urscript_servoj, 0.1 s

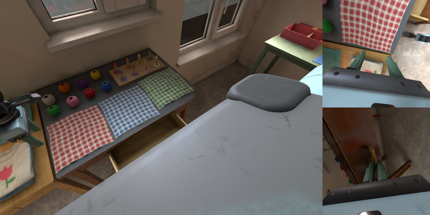R joints 4 34 -54 109 -52 -55 -3, 297 -177 670, 80 0 -60, -60 0 -80, 10. L joints 106 29 -100 76 -89 78 -44, 576 190 902, -1 -1 -100, -100 0 1, 60. Torso joints 460. Base. Head -35 53. Camera 141 -42 1368, 49 -34 -80, -58 -82 0
servoj([0.0669, 0.5953, -0.9459, 1.9070, -0.9025, -0.9658, -0.0545]) # right
rq_move(232) # right
servoj([1.8561, 0.5111, -1.7471, 1.3188, -1.5599, 1.3587, -0.7626]) # left
rq_move(116) # left
set_torso([0.460])
set_base([0.000, 0.000, 0.0000])
set_head([-0.6164, 0.9317])

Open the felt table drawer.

servoj([0.0579, 0.5973, -0.9462, 1.9146, -0.9013, -0.9677, -0.0459]) # right
rq_move(255) # right
servoj([1.8591, 0.5132, -1.7461, 1.3236, -1.5604, 1.3601, -0.7595]) # left
